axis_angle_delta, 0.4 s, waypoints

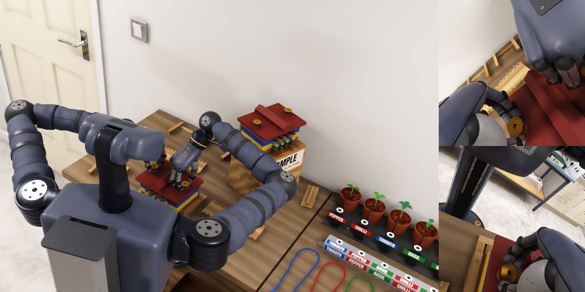R 428 -52 111, 0 0 -100, -81 58 0, 24, tips 15 27 124, 23 66 125, 6 67 125, -9 40 66, -21 39 59. L 478 76 111, 0 0 -100, -92 40 0, 23, tips 15 -27 125, 24 -65 125, 6 -64 126, -10 -41 66, -22 -39 60. Base. Camera -672 -394 1153, 78 17 -61, 26 -96 7

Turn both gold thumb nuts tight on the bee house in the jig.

right position: 0.0 0.0 -0.1; rotation: 0.00 0.00 -1.00 30.8; gripper: 0.5; thumb: 0.1 1.2 -0.3; index: -0.1 -0.5 -0.1; middle: 0.0 -0.5 -0.1; ring: 0.0 0.0 -0.4; little: 0.1 0.1 -0.4
left position: 0.1 -0.1 -0.1; rotation: 0.01 0.01 -1.00 31.0; gripper: 0.6; thumb: 0.1 -1.1 -0.4; index: -0.1 0.5 -0.1; middle: 0.0 0.3 -0.2; ring: 0.0 0.0 -0.5; little: 0.2 -0.1 -0.5
base: 0.0 0.0 0.0
